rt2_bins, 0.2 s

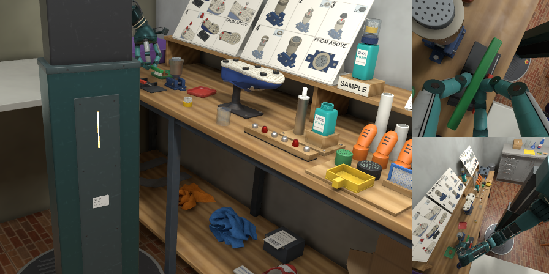R 353 -367 80, -40 2 -92, -12 99 8, 8, tips 0 -23 155, 6 4 148, -5 3 149. Base. Camera -1240 322 504, 79 -48 -38, -50 -87 6

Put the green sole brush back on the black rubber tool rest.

0 132 129 107 132 127 137 255 128 128 128 128 128 128 128 128 128 128 128 128
